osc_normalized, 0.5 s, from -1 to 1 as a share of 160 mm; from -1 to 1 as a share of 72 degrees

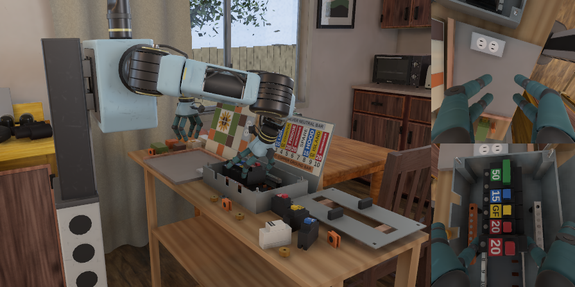R 460 -12 71, -12 43 -89, 99 12 -7, 112, tips 19 -92 115, 19 92 115, -19 44 132, -19 -45 132. L 326 254 146, 0 0 -100, -93 -37 0, 35, tips 19 25 131, 19 -26 131, -19 -25 131, -19 25 131. Base. Camera -147 -1078 497, 39 88 -26, 91 -41 -2

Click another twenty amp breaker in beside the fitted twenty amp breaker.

[0.022, 0.005, -0.055, 0.002, -0.029, -0.006, -1.00, 0.000, 0.000, 0.000, 0.000, 0.000, 0.000, 0.000, 0.000, 0.000, 0.000, 0.000, 0.000, 0.000, 0.000, 0.000, 0.000, 0.000, 0.000, 0.37, 0.000, 0.000, 0.000, 0.000, 0.000, 0.000, 0.000, 0.000, 0.000, 0.000, 0.000, 0.000, 0.000, 0.000, 0.000]
